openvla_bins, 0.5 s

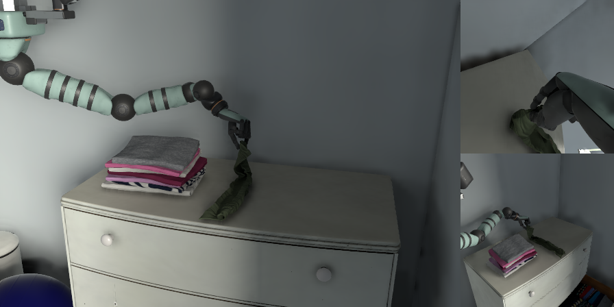R 40 -28 1594, 11 99 -3, 97 -11 -23, 0, tips 15 35 124, 21 53 125, 5 44 69, -11 41 61, -27 38 55. Base. Camera 1447, 1 -95 -32

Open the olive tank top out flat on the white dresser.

142 156 192 166 115 135 0 128 128 128 128 128 128 128 128 128 128 128 128 128 128 128 128 128 128
